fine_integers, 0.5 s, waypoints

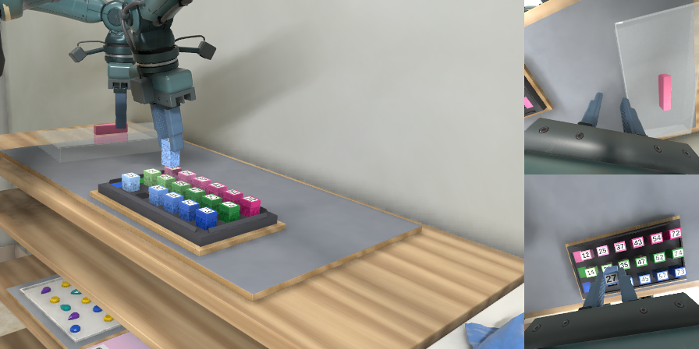R 419 88 124, 20 5 -98, 25 -97 0, 24. L 424 384 95, 0 0 -100, 31 95 -1, 33. Base. Camera 83 -792 358, 48 83 -29, 87 -49 6
41917,8765,12396,-30767,-3868,-3206,2351,42432,38404,9519,-4858,-30996,75,3276,0,0,0

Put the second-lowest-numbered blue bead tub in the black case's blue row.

37577,9037,8531,-30768,-4005,-3071,1367,43221,48891,8842,1823,-31386,9,3276,5,1,0
